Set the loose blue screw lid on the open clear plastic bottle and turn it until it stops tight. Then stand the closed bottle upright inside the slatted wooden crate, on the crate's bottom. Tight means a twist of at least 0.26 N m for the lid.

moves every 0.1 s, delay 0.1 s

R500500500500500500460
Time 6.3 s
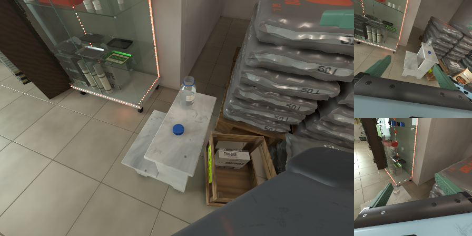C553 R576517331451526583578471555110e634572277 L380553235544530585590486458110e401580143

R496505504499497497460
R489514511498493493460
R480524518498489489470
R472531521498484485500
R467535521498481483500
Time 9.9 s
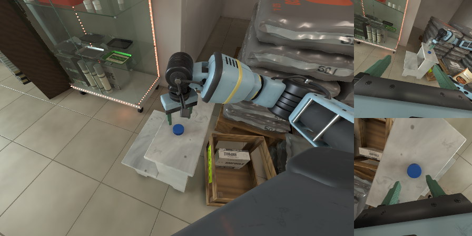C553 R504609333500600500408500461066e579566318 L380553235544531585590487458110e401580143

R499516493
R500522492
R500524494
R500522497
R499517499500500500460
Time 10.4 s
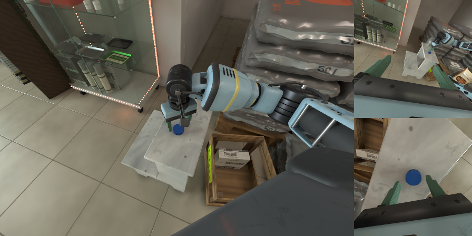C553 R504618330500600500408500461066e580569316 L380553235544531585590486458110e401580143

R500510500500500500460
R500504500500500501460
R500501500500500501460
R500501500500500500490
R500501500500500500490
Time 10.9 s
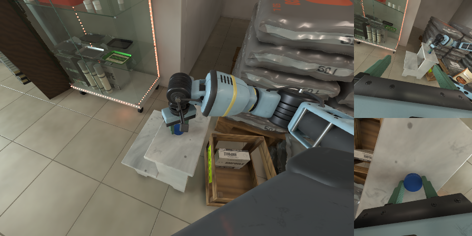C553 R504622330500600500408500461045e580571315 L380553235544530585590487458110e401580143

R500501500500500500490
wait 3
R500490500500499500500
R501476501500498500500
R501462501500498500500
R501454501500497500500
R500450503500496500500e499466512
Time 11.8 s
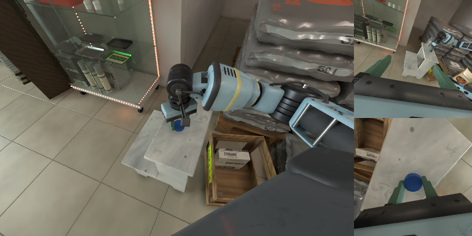C553 R504613330500600500409500459045e580567317 L380553235544530585590486458110e401580143

R501450505500496499500e500456514
R502451510499496499500e501454512
R503454516499495500500e501460508
R505460526500495500500e500463505
R508470535500495500500e500469503
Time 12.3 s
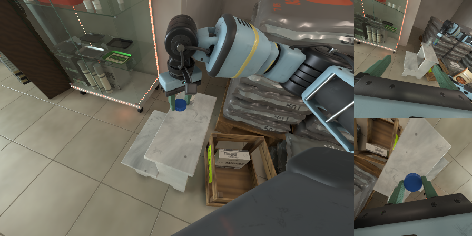C553 R505584336500600500413500451045e580543323 L380553235544530585590486458110e401580143

R509483543500495500500
R509495548500495500500
R510504549501496500500
R510509547501496500500
R509511538501497500500
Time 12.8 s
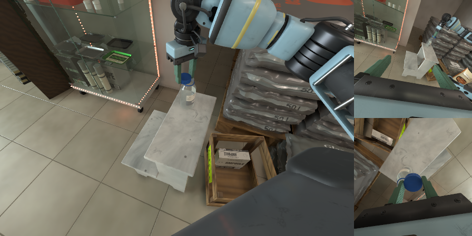C553 R510579358500600499417500444045e578538324 L380553235544531585590486458110e401580143

R507512527501498500500
R503508514
R501504505
hold
hold
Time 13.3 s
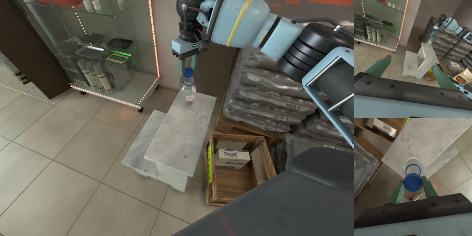C553 R513583370500600500419500441045e574538324 L380553235544531585590487458110e401580143

R503501492
R505502485
R504503489
R501504496
R500504500
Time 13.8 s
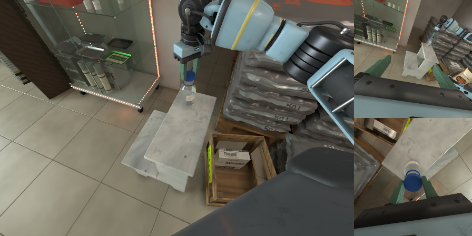C553 R514584366500600500419500441045e578540324 L380553235544530585590487458110e401580143

R500504500
R500504500
R500505500
R500505500
R500505500
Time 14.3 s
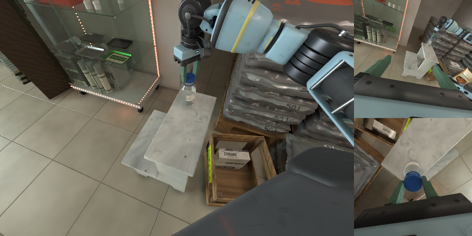C553 R514586366500600500419500441045e578540324 L380553235544530585590486458110e401580143

R500504500
R500503500
hold
hold
R500504500500520500500 L509503508500501500495
R500506500500541500500 L520507516
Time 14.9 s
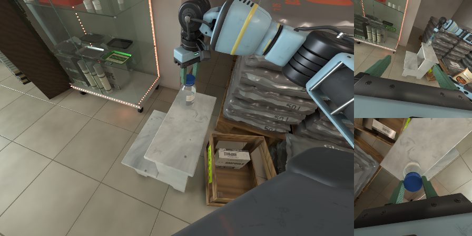C553 R514588366500600500417500444045e579541324 L380553235544530585590487458110e401580143

R499507500499550500500 L531511525501501501500
R499507501499551501500 L537513530502502501500
R500507501500551501500 L540513532
R500507501500550500500 L541514533501502500500
R500507501500551500500 L541514533501503500500
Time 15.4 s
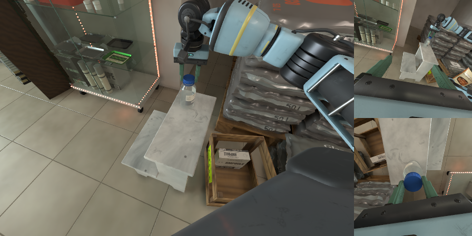C553 R514588366500600500405500532045e577543324 L399559250546529584589488455105e402583145

R500507501500551500500 L540514533502503500500
R501507501500551500500 L541514533
R501507501500551500500e502502499 L541514533501502501500
R501507501500551500500 L541514533501502501500
R502507501500551500500 L540514533502502501500e482497526
